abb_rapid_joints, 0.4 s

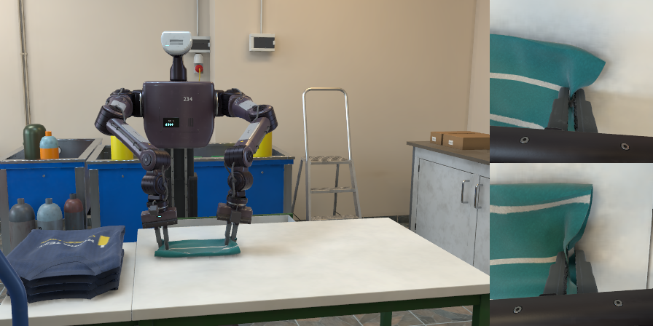R joints 83 8 -115 50 -60 15 -41, 598 -71 814, 0 12 -99, -3 -99 -12, 10. L joints 83 18 -110 51 -62 17 125, 608 143 823, -1 -17 -98, 3 98 -17, 6. Torso joints 754. Base. Camera 2240 -61 1349, -98 15 -16, 15 99 0
T_ROB_R: MoveAbsJ [83.2,7.6,-115.3,49.6,-60.0,15.4,-41.1], vmax, fine, tool0;
T_ROB_R: g_MoveTo 9.6;
T_ROB_L: MoveAbsJ [82.5,17.9,-110.4,50.8,-61.9,16.6,125.3], vmax, fine, tool0;
T_ROB_L: g_MoveTo 6.5;
Set_torso [754.0];
Set_base [0.0,0.0,0.0];

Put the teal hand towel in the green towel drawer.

T_ROB_R: MoveAbsJ [82.6,10.0,-113.8,51.8,-57.8,15.2,-41.3], vmax, fine, tool0;
T_ROB_R: g_MoveTo 5.7;
T_ROB_L: MoveAbsJ [82.6,17.9,-110.5,50.7,-61.9,16.6,125.3], vmax, fine, tool0;
T_ROB_L: g_MoveTo 6.7;
Set_base [-0.2,0.2,0.0];
